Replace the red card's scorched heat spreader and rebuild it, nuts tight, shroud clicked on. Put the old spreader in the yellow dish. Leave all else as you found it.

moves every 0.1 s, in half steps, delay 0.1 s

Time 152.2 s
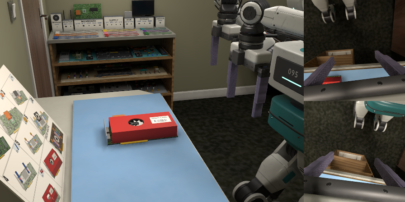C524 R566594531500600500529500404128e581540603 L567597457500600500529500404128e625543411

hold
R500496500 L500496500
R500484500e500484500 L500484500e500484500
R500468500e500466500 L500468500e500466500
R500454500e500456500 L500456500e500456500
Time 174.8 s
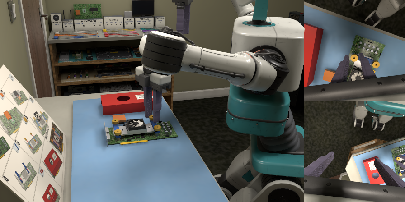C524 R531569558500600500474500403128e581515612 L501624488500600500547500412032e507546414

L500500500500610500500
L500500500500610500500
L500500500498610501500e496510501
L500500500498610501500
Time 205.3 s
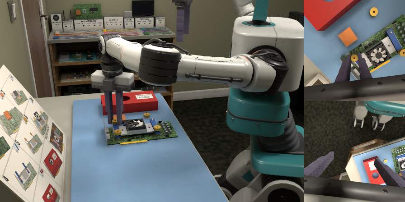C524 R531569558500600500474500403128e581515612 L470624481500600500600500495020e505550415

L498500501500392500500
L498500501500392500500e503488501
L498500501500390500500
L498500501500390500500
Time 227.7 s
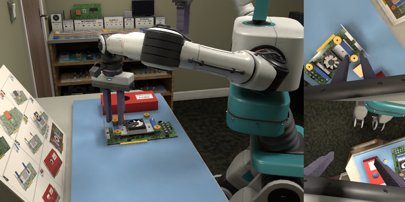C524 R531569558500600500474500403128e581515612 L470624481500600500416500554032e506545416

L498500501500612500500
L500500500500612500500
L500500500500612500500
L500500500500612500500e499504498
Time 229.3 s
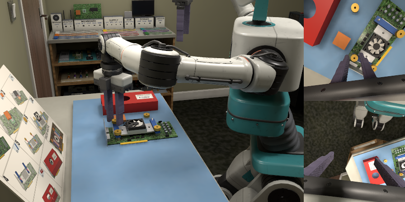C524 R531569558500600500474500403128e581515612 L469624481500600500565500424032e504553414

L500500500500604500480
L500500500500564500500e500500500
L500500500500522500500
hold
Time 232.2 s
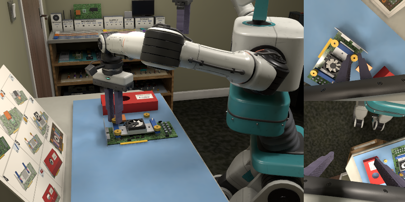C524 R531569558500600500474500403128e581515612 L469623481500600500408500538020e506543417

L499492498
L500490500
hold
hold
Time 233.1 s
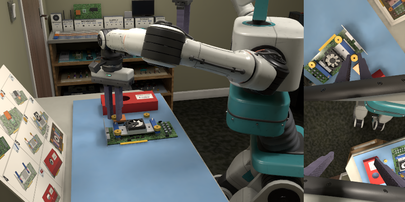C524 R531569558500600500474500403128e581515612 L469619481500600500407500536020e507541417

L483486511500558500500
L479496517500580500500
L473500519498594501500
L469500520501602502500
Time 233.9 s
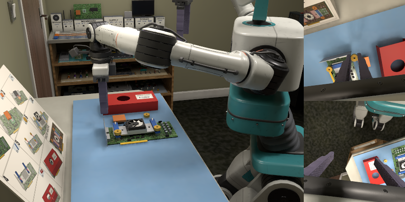C524 R531569558500600500474500403128e581515612 L458616489500600500511500599020e502547429

L469500520501598502500
L472502517501590502500
L482512513500568500500
L488522509500544500500
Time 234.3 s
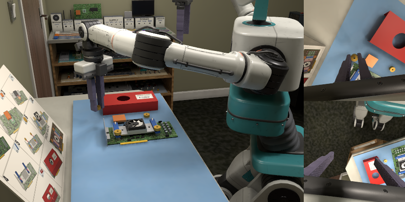C524 R531569558500600500474500403128e581515612 L452617493500600500573500569020e500550436

L493538505501522502500
L496548501501508502500
L500546500
L500536500
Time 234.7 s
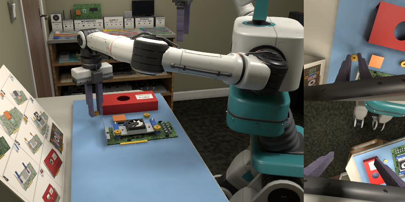C524 R531569558500600500474500403128e581515612 L451626494500600500582500557020e499554436

L502526499
L502516499
L500508500
hold
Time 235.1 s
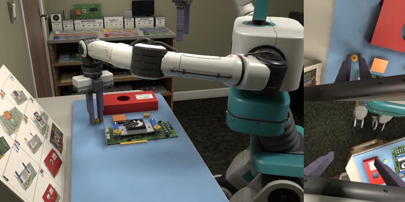C524 R531569558500600500474500403128e581515612 L451631494500600500582500557020e498556436

hold
hold
hold
L500502500500500500512
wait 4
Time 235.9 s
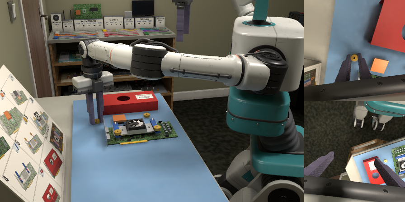C524 R531569558500600500474500403128e581515612 L451631494500600500582500557032e498556436

hold
L500492500
L500480500
L500462500
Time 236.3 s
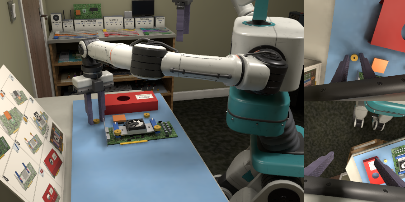C524 R531569558500600500474500403128e581515612 L451629494500600500582500557032e499555436

L499444498
L501444497500508500500
L507460491500522500500
L514478480500540500500
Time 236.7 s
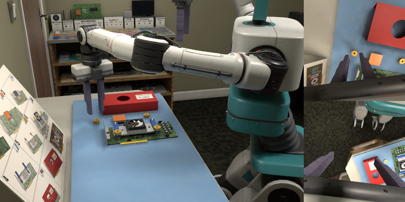C524 R531569558500600500474500403128e581515612 L452618493500600500586500550032e500551435

L521492471500564500500
L525498465499580498500e509498456
L529500459499590498500e511498451
L531500458500594500500e514502446
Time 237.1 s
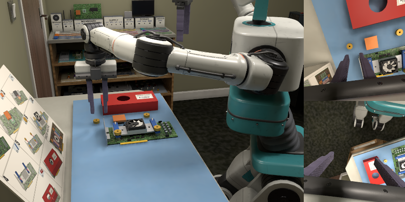C524 R531569558500600500474500403128e581515612 L457617485500600500600500495032e502550424

L531500458500596500500e514508447
L530500456499596498500e516508451
L530502456499596498500e518506452
L530500456499596498500
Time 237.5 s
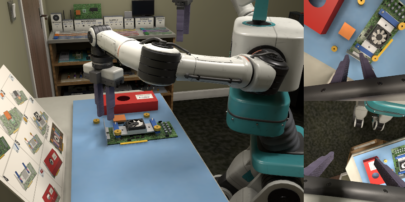C524 R531569558500600500474500403128e581515612 L464617476499600501571501429032e506552412

L530500456497596499500
L529500459499592498500
L528500461499586498500
L524506467500572500500
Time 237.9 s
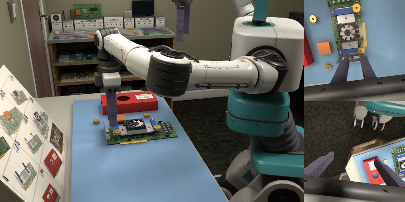C524 R531569558500600500474500403128e581515612 L471617467500600500508500400032e510554403

L517516478500550500500
L510518488499530498500
hold
hold
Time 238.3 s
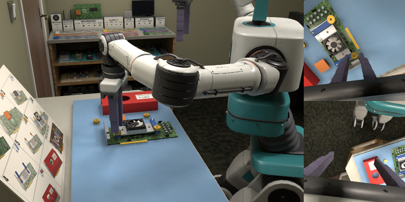C524 R531569558500600500474500403128e581515612 L473620463500600500482500402032e512556399

hold
L500512500500500500500e500498500
L502522499500502500500e501500497
L502522499
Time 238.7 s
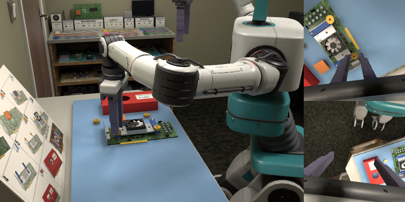C524 R531569558500600500474500403128e581515612 L473622463500600500482500402032e512556399

L500516500500500500480
hold
hold
hold
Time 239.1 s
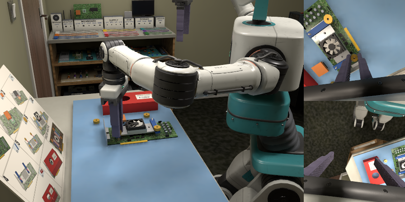C524 R531569558500600500474500403128e581515612 L473624463500600500481500402020e512557399

hold
hold
L500500500500454500500
L500500500498406501500
L500500500498390501500
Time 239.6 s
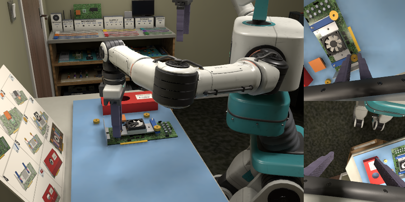C524 R531569558500600500474500403128e581515612 L473624463500600500516500401020e512557399

L500500500500390500500e502492499
L500500500500390500500
L500500500500390500500
L500500500500390500500
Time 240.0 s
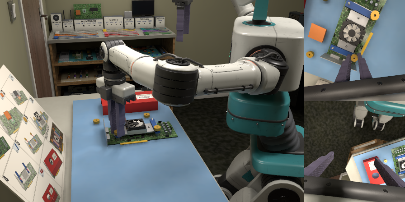C524 R531569558500600500474500403128e581515612 L473624463500600500585500447020e512556399

L500500500500390500500e502492499
L500500500500390500500
L500500500500390500500
L500500500500390500500
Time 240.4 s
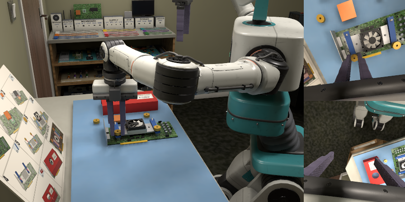C524 R531569558500600500474500403128e581515612 L474624463500600500596500527020e513555399

L500500500500388500500e501490502
L498500501500388500500
L498500501500390500500
L498500501500390500500
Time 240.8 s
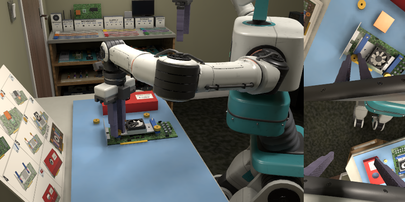C524 R531569558500600500474500403128e581515612 L474624463500600500543500590020e513554399

L498500501500390500500
L498500501500390500500e501492502
L497500499500390500500
L497500499500388500500
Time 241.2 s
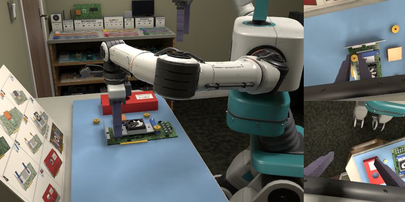C524 R531569558500600500474500403128e581515612 L474624463500600500462500592020e513553399

L497500499500388500500e501492502
L497500499500390500500
L499500498500390500500
L499500498500390500500e501492502
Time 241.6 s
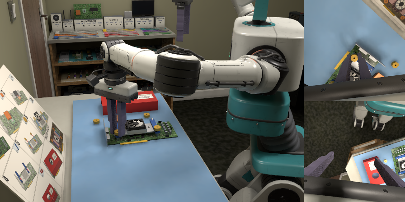C524 R531569558500600500474500403128e581515612 L474624463500600500405500532020e513551400

L499500498500398500512
L499500498500436500500
L499500498500478500500
hold
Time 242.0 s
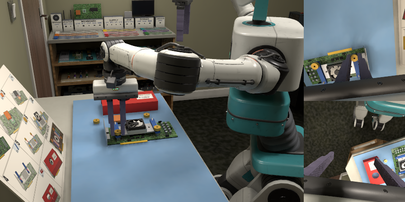C524 R531569558500600500474500403128e581515612 L474624463500600500401500483020e513550400

L499500498500500500500
hold
hold
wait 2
L500500500500548500500
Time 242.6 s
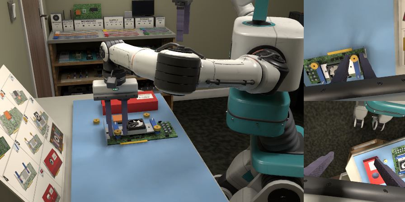C524 R531569558500600500474500403128e581515612 L473624463500600500401500483032e513550400

L500500500500594500500e500502500
L500500500500608500500
L501500502500610500500
L500500500500612500500
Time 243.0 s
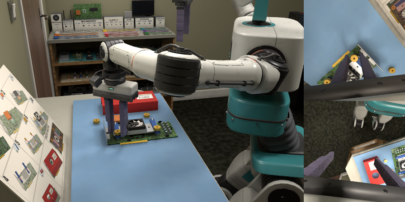C524 R531569558500600500474500403128e581515612 L473624463500600500417500556032e513552400

L500500500500612500500e498504501
L500500500500610500500
L500500500500610500500
L500500500500610500500e501502497
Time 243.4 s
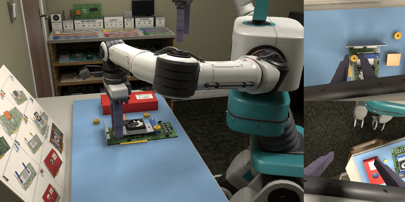C524 R531569558500600500474500403128e581515612 L474624463501600500488500599032e513553400

L500500500501610502500
L500500500501610502500
L500500500500610500500
L500500500499610498500
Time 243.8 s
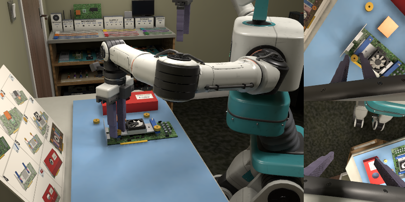C524 R531569558500600500474500403128e581515612 L474624463500600500566500575032e513554399

L500500500500610500500e500500500
L500500500500610500500
L500500500500610500500
L500500500500612500500
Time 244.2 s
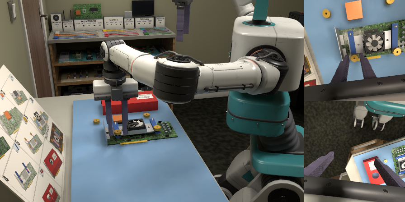C524 R531569558500600500474500403128e581515612 L473624463500600500600500500032e512555399

L500500500500612500500e500502500
L500500500500610500500
L500500500500610500500
L499500498500610500500
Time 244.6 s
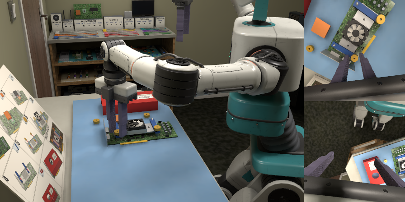C524 R531569558500600500474500403128e581515612 L474624463500600500566500425032e513556399

L500500500500610500500e500502500
L500500500500610500500
L500500500500610500500
L500502500498610501500e499498503
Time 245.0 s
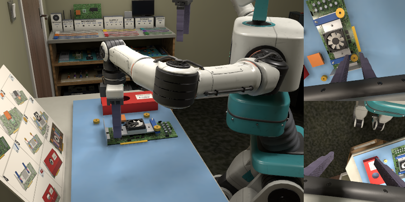C524 R531569558500600500474500403128e581515612 L473624463500600501488501401032e513558399

L500500500498602501480
L501498502500564500500
L500500500500522500500
hold
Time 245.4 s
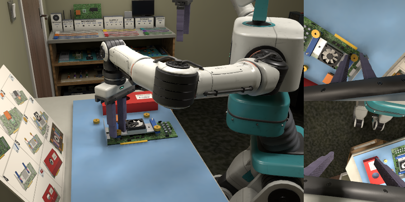C524 R531569558500600500474500403128e581515612 L473624463500600500442500418026e512557399

L500500500500500500500
hold
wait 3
L500500500500454500500
L500500500500406500500
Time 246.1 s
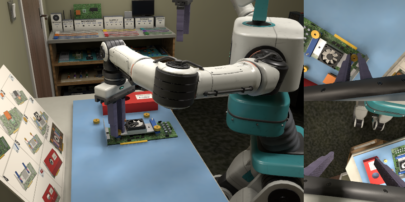C524 R531569558500600500474500403128e581515612 L473624463500600500454500411020e512557399

L500500500500390500500
L500500500500390500500e502490499
L500500500500390500500
L500500500500390500500
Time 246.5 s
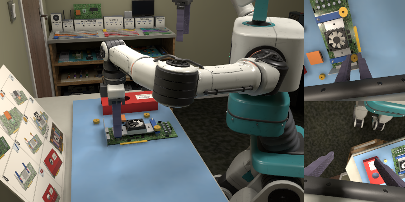C524 R531569558500600500474500403128e581515612 L473624463500600500536500407020e513556399

L500500500500390500500
L500500500500388500500
L500500500500388500500e502490499
L500500500500390500500
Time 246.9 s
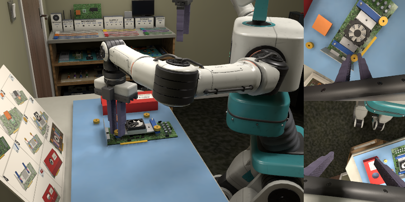C524 R531569558500600500474500403128e581515612 L473624463500600500594500465020e513555399

L500500500500390500500
L500500500500390500500
L500500500500390500500
L500500500500390500500e502492499
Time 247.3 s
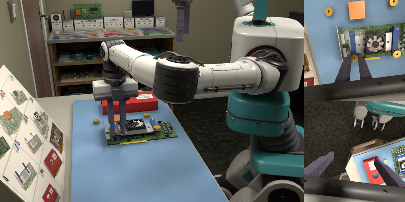C524 R531569558500600500474500403128e581515612 L474624463500600500588500547020e513555399

L500500500500388500500
L500500500500388500500
L500500500500390500500
L500500500500390500500e501492502
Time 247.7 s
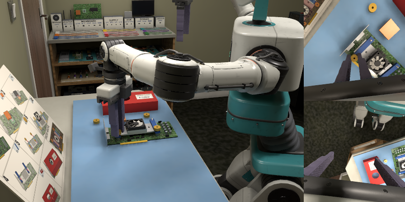C524 R531569558500600500474500403128e581515612 L474624463500600500523500597020e513554399

L500500500500390500500
L500500500500390500500
L500500500500390500500e501490502
L500500500500390500500
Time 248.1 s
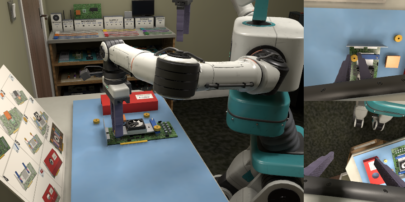C524 R531569558500600500474500403128e581515612 L474624463500600500443500582020e513552399

L500500500500388500500
L500500500500388500500
L500500500500390500500e503488501
L500500500500398500512
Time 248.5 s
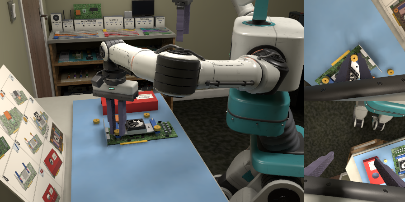C524 R531569558500600500474500403128e581515612 L474624463500600500401500511020e513550400

L500500500500436500500
L500500500500478500500
hold
hold
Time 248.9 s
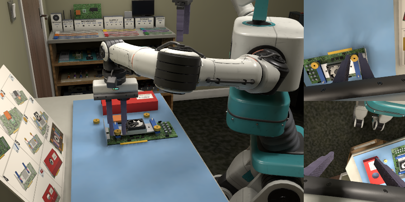C524 R531569558500600500474500403128e581515612 L474624463500600500401500483032e513550400

hold
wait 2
L500500500500546500500
L500500500500594500500
L499500498500610500500
